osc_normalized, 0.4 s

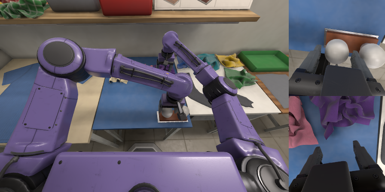R 639 -133 89, 1 0 -100, -2 -100 0, 75. L 333 -123 94, -1 0 -100, -2 -100 0, 73. Base. Head 0 57. Camera 120 0 566, 54 0 -84, 0 -100 0

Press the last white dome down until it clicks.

[0.000, 0.000, 0.000, 0.000, 0.000, 0.000, -0.60, 0.000, -0.001, -0.046, 0.002, -0.013, 0.002, -0.55, 0.000, 0.000, 0.000, 0.000, 0.000]
